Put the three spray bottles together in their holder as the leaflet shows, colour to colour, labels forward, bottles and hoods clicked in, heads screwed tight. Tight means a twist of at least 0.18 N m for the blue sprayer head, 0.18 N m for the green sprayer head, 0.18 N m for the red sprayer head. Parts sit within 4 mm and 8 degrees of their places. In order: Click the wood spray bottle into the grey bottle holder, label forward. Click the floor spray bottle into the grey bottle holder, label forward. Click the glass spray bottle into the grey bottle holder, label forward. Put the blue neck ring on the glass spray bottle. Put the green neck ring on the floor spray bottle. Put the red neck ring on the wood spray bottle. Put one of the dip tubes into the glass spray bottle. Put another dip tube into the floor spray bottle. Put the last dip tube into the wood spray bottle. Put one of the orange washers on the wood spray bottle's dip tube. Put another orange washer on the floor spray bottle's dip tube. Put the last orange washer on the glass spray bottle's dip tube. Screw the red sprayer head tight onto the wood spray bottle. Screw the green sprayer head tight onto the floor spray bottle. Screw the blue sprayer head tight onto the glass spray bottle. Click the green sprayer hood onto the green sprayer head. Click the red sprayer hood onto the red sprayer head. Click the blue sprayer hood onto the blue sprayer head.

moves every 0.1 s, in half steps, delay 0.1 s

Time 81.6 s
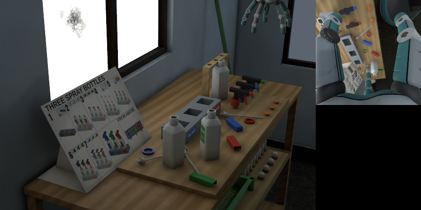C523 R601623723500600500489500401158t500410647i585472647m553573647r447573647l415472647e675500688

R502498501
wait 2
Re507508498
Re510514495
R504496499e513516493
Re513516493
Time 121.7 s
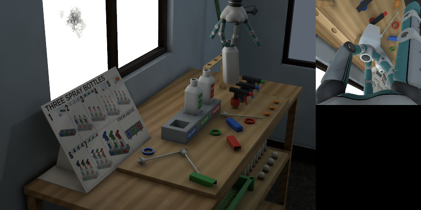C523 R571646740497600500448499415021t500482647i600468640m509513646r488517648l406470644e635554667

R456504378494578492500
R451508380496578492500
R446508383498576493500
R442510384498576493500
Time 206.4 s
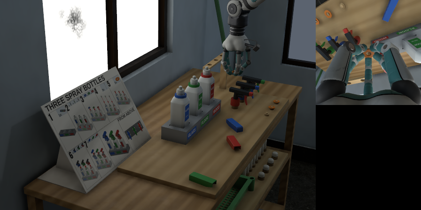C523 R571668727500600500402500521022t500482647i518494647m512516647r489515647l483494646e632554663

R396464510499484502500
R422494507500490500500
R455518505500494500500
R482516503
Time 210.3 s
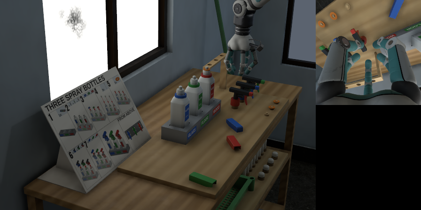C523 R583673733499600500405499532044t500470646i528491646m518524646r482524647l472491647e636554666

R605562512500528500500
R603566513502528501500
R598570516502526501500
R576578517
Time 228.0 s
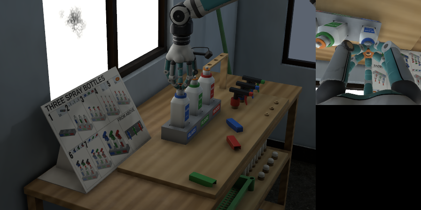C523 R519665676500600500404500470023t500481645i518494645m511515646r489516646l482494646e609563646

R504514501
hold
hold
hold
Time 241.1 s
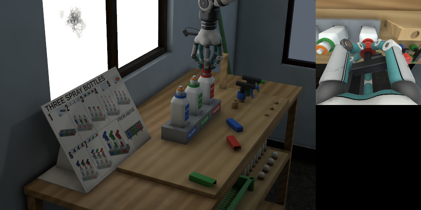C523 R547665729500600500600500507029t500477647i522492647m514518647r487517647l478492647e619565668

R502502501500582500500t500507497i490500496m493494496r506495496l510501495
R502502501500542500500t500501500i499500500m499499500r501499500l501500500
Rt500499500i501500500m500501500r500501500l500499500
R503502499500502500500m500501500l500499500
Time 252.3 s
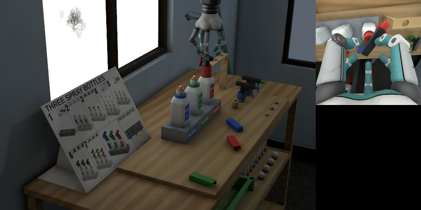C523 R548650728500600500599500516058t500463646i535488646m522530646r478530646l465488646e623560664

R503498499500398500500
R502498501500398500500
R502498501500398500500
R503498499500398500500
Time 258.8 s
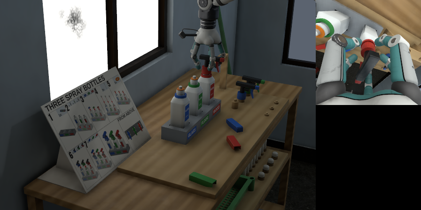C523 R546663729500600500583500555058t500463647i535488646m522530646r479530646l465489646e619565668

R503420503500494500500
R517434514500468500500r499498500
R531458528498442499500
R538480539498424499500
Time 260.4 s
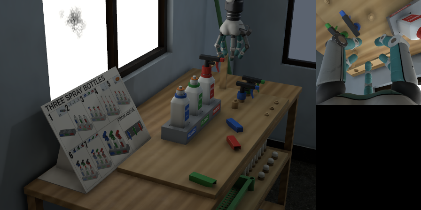C523 R576665759500600500404500530058t500463647i535488646m522530646r478530646l464489646e630566680

R541536538500408500500
R541538538502406501500
R543538538502406501500
R543540536500408500500
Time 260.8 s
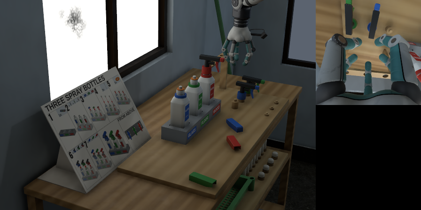C523 R585674768500600499408500460058t500463647i535488646m522530646r478530646l464489646e632571686

R541542536502408501500
R541544536502408501500
R539544535500412500500
R530546526500432500500
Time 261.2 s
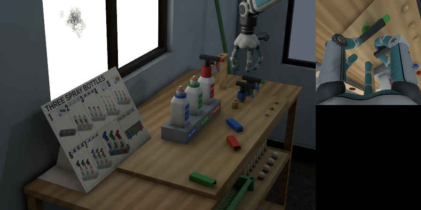C523 R594684776500600499456499410058t500463647i535489646m522530646r478530646l464489646e634577692

R518542516502456501500
R511524505502478501500
hold
hold
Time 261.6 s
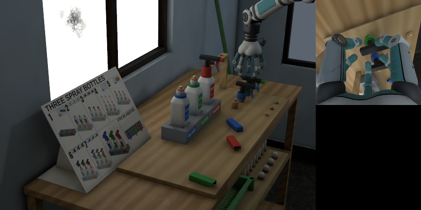C523 R598692780500600499484499401058t500463647i535489646m522530646r478530646l464489646e635583697

hold
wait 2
R499496497
hold
hold
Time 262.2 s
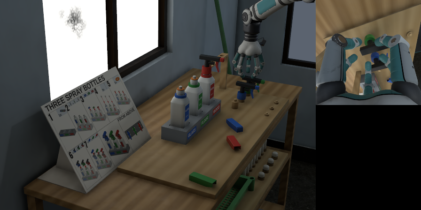C523 R597691779500600500483500401058t500463647i535489646m522530646r478530646l464489646e635583697

hold
R499520496
R499542496503500499500
R499552496
R503552497
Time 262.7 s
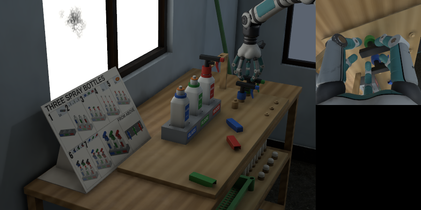C523 R597696779500600500483500401058t500463647i535489646m522530646r478530646l464489646e635585697

R508544496
R510530495
R506514494
R503504497
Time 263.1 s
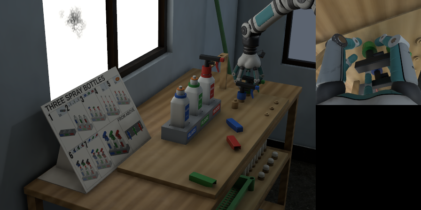C523 R598706779500600500483501401058t500463647i535489646m522530646r478530646l464489646e634589700

hold
Rt500502500i499501500m499499500r501500500l501500500
Rt500505500i496502500m497496500r503497500l504501500
Rt500508500i492503500m495493500r505494500l507502500
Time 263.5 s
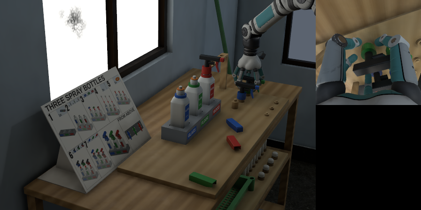C523 R598707779500600501483501401057t500463647i535489646m522529646r478530646l465489646e634589700

Rt500510500i490503500m494492500r506492500l510503500
Rt500511500i489503500m493491500r507491500l510503500
Rt500511500i489503500m493490500r507491500l511503500
Rt500508500i489503500m494491500r507490500l511504500
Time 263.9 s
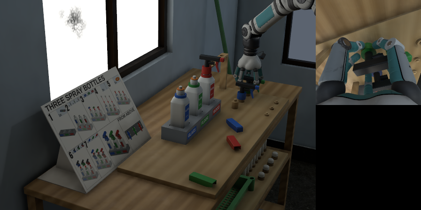C523 R598707779500600501483501401037t500475647i525492647m516521647r484522646l474491646e634589700

Rt500505497i493502496m496494496r503495497l505502497
Rt500515491i480506487m487483487r511484488l518506488
Rt500524484i469510476m480473475r518475477l530510477
Rt500520488i474508482m483477482r516479483l526508483
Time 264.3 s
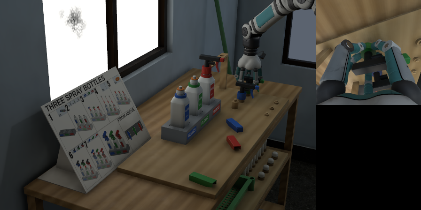C523 R598707779501600500483501401030t500478647i522493647m514519647r486519647l477492646e634589700

Rt500518490i476507485m485479484r514481486l523508486
Ri476506485
hold
hold
R501476498
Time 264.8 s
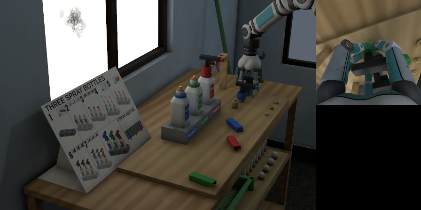C523 R598707779501600501483501401029t500478646i521494646m514518646r487518646l478493646e634589700

R499454496
R498442493
R493436489
R476424470500496500500
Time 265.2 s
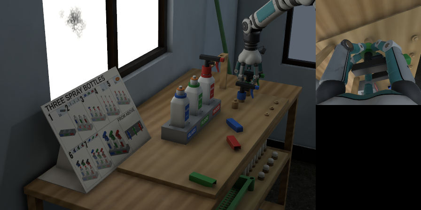C523 R598699778500600501483501401029t500478646i521494646m514518646r487518646l478493646e635585698

R456414447500492500500
R442408430498490499500i476506485m484480484r515481486l523507486
R436408424498488499500t500519489i474506484m483479483r516480485l524508485
R434410423498486499500t500521487i471507481m481476480r518477482l527509482
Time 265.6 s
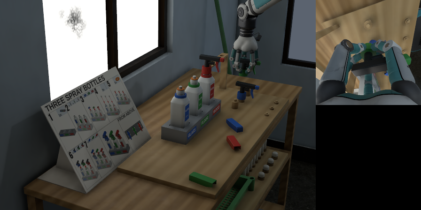C523 R589681768500600501488501401029t500478646i521494646m514518646r487518646l478493646e633572688

R434410421500486500500t500524485i468508478m479474477r519475479l530510479
R434410421500488500500t500525484i467508476m478473475r520474477l532510477
R433412420498486499500l531510478
R431416420498486499500
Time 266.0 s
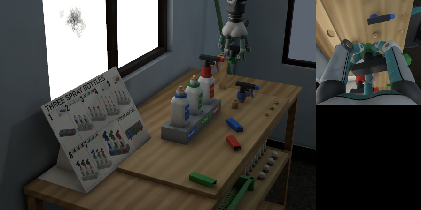C523 R574661751501600501499501400028t500479646i521494646m513518646r487518646l478493645e631561674

R431420418498486499500
R427436410498484499500t500522486i470507480m480475479r518476481l528510481
R423458405498482499500t500523485i468507478m479474477r519475479l530511479
R421496402498480499500t500524484i467508476m478473475r520474477l531511478
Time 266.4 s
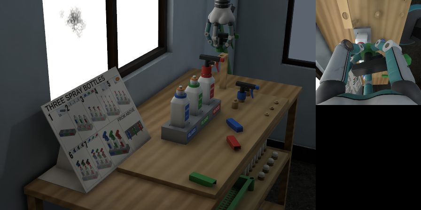C523 R558644732501600501510501401028t500479646i521494646m513518646r487518646l478492645e628556664

R421526402498480499500t500519489i473506483m482478482r516479484l525509484
R426548408499482497500t500520489r517479484
R435558419501486498500t500517491i476504486m483480485r515482487l522508487
R457554443500490500500r515482486
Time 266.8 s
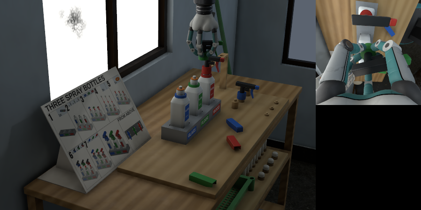C523 R540649711503600500525500403028t500479646i521494646m513518646r487518646l478493645e620558657

R478544468t500519489i474505484m482479483r516480485l524508485
R493524487497498501500t500522487i471507481m480477480r518478482l527509482
Rt500518490i476505485m483481484r515482486l523508486
R503498503500500500500
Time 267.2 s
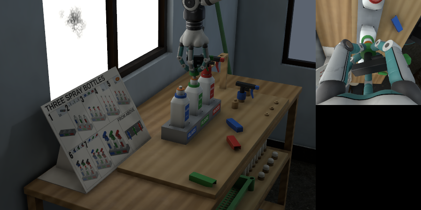C523 R533659702504600500530499405029t500478646i521493646m513518646r487518646l478493645e615561656

hold
R504500501
R506510502501500504500
R507520504500500508500
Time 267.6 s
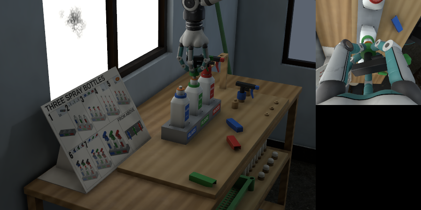C523 R533659702504600500530499405029t500478646i521493646m514518646r487518646l478493646e615561656

R507526504
R503524503
R502514501
hold
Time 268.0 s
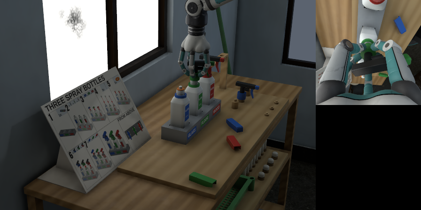C523 R533665703500600500530500405029t500478646i521493646m514518646r487519646l477493646e615562656

Rt500519489i474505485m482480484r516480485l525508485
R504500501t500521487i471506482m480477481r518477482l528509482
R504500501500506500500t500523486i470506480m479476479r519475480l529509480
R504500501499542502500t500519489i474505484m481480483r516479484l525508484
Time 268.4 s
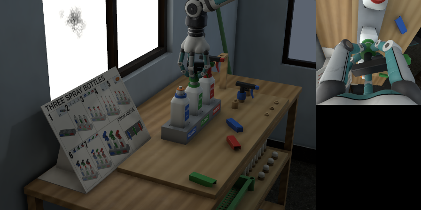C523 R533665703500600500529500404029t500479646i521494646m514518646r487519646l478493646e615562656

R504500501499582502500t500516492i478503488m483483487r514483488l521507488
R502500501500598500500t500514493i481502490m485485489r512485490l518506490
R502500501500600500500t500513494i482502491m486487490r511486491l517506491
R502500501500602500500t500512494i483501492m486488491r511487492l516505492
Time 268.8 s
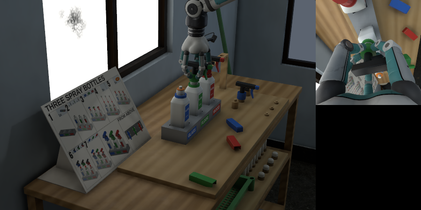C523 R533665703500600500461500408029t500478646i521493646m514518646r487519646l477493646e615562656

R502500501500602500500i484501492r510488492l515505492
R502500501500602500500t500511494m487489491
R502500501499602502500i485501493m487489492l514504493
R501500503499600502500t500511495m487490492r509488493
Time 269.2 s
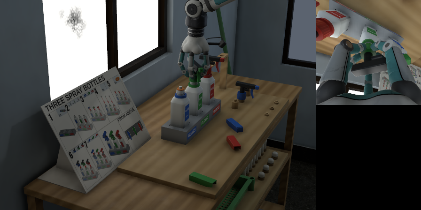C523 R533665703500600500412500453029t500478646i521493646m514518646r487519646l477493646e615562656

R503500503500600500500r509489493
R503500503500600500500
R501502503500602500500
R503502503500602500500
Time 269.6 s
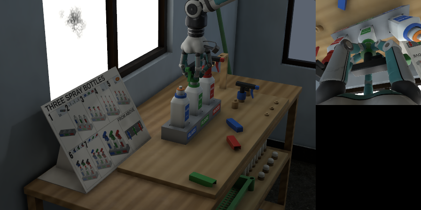C523 R533665703500600500404500528030t500478646i521493646m514518646r487519646l477492646e615562656

R503500503502600501500
R503500503502600501500
R504502501499600502500
R503502503499602502500
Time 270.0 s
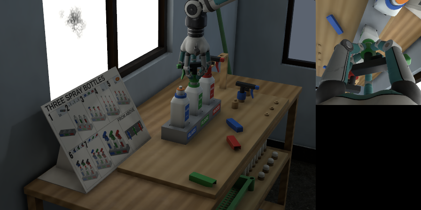C523 R533665703500600500459500591030t500478646i521493646m514518646r487519646l477492646e615562656

R503500503500602500500
R504502501500600500500i486501494m487491493r508489494
R504502501500600500500
R504500501500602500500
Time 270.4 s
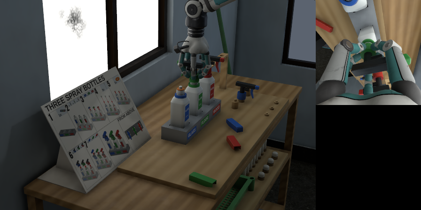C523 R533665703500600500525500597030t500478646i521493646m514518646r487519646l477492646e615562657

R504502501500602500500
R504502501500600500500
R504502501500600500500
R504502501500600500500r509489493
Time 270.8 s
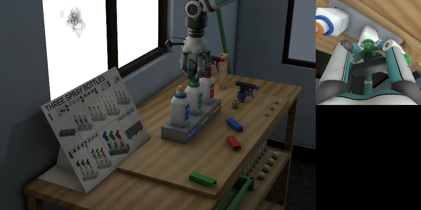C523 R533665703500600500586500551030t500478646i521493646m513518646r486519646l477492646e615562657

R504502501500600500500
R504502501500602500500
R504502501500582500500t500506497i492501496m493495496r505494496l508503496
R504502501500540500500t500501500i499500500m499499500r501499500l501500500
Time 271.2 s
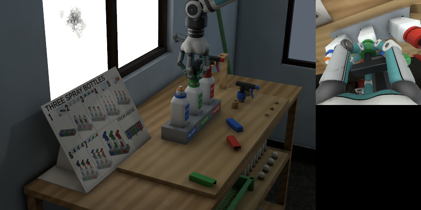C523 R533665703500600500598500478030t500478646i521493646m513518646r486519646l477492646e615562657

Rt500499500i501500500m500501500r500501500l499500500
Rm500501500
R503502499500500500500t500499500i501499500m500501500r500501500
Ri501499500m501501500r500501500l499500500
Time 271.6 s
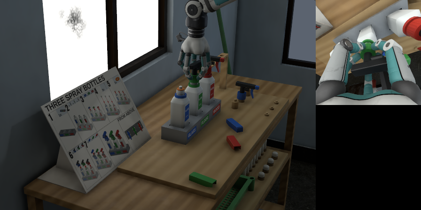C523 R533666703500600500595500468033t500476647i523493646m514520646r485520646l475492646e615562657

Rt500495500i504498500m503504500r497503500l496498500
R504498501t500490500i508497500m505507500r495506500l491497500
Rt500488499i511497500m506509500r493509500l489497500
Rm505507500r495507500l492498500
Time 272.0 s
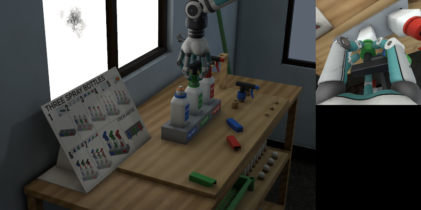C523 R533666703500600500595500468045t500469647i528491646m518524647r482524646l470490646e615562657

Rt500496500l496499500
Rl500500501
Rl501500500
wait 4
R504498501
hold
R504500501
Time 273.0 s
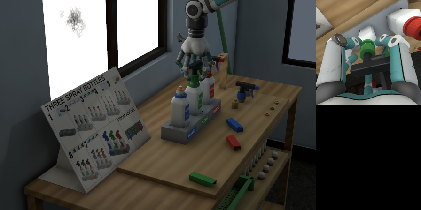C523 R534666703500600500595500468058t500463647i535489646m522530647r478530646l465489646e615562657

hold
hold
R501490498
R499482497
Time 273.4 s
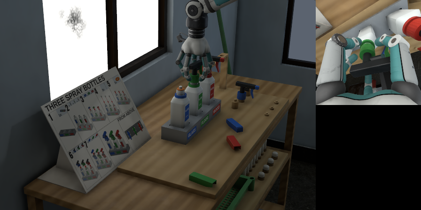C523 R534666703500600500595500468058t500463647i535489646m522530647r478530646l465489646e615562657

R499466496
R499452496
R499438496500494500500
R501438498500482500500
